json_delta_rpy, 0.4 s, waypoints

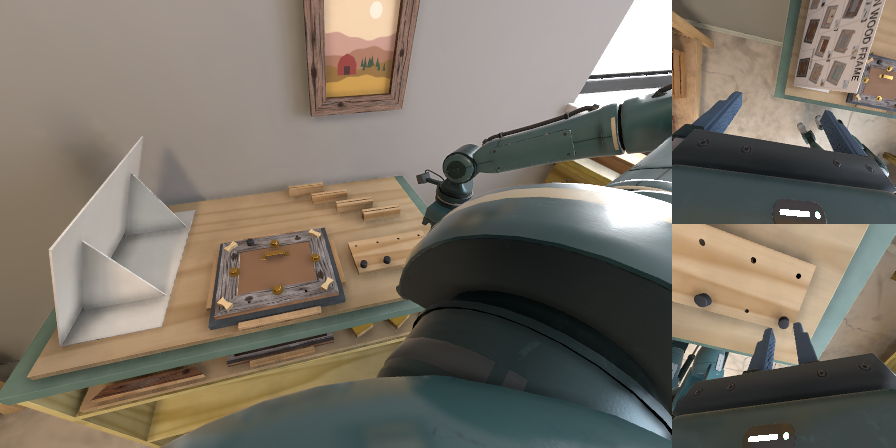R 224 -541 74, 0 0 -100, -4 -100 0, 27. L 596 253 414, 29 -19 -94, -56 -83 -1, 110. Base. Head -45 42. Camera 88 -59 522, 52 -53 -67, -71 -71 0

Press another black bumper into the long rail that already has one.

{"right": {"position": {"x": 0.4, "y": 0.1, "z": -9.1}, "rotation": {"roll": 0.0, "pitch": 0.1, "yaw": 0.0}}, "left": {"position": {"x": 0.2, "y": 0.0, "z": -0.4}}, "base": {"forward": 0.2, "left": 0.1, "turn_left": 0.0}, "head": {"pan": 0.1, "tilt": 0.0}}
